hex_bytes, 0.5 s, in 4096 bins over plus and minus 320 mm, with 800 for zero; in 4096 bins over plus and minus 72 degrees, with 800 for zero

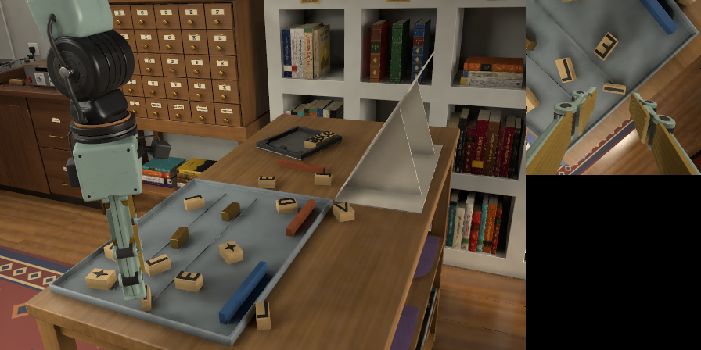R -237 463 678, 0 100 0, 22 0 -98, 58. Camera 533, -2 41 91, 100 6 0

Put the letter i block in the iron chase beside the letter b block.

7FF7FB89980380281DB28
